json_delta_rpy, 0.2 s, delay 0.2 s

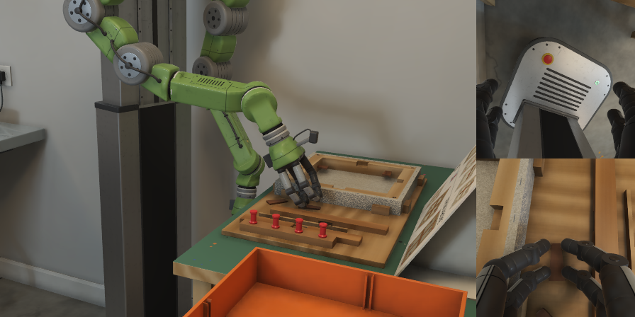R 491 -16 858, 49 21 -85, 39 -92 0, 11, tips 18 -13 147, 18 14 147, -18 14 147, -18 -14 147. L 138 154 571, 6 -17 -98, 43 -89 18, 126, tips 18 74 147, 18 -74 147, -18 -74 147, -18 74 147. Base. Camera 1198 -1064 1308, -64 72 -28, 74 67 2

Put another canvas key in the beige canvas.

{"right": {"grip": 0.00, "thumb": {"thumb_x": 0.0, "thumb_y": 3.1, "thumb_z": 0.0}, "index": {"index_x": 0.0, "index_y": -3.2, "index_z": 0.0}, "middle": {"middle_x": 0.0, "middle_y": -0.1, "middle_z": 0.2}, "ring": {"ring_x": 0.0, "ring_y": 2.9, "ring_z": 0.1}}}
